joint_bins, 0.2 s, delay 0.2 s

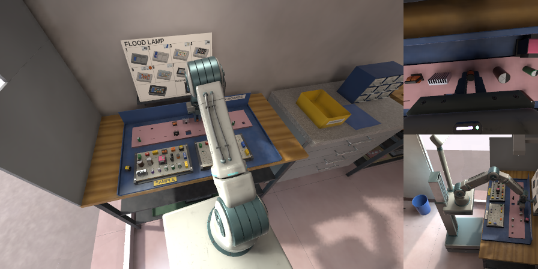R joints 0 52 -9 83 10 46 -7, 652 -57 840, -1 0 -100, -9 -100 0, 15. Torso joints 525. Base. Head -18 51. Camera -4 127 1531, 60 -19 -78, -31 -95 0

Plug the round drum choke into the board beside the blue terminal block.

132 111 127 148 126 125 122 0 128 128 128 128 128 128
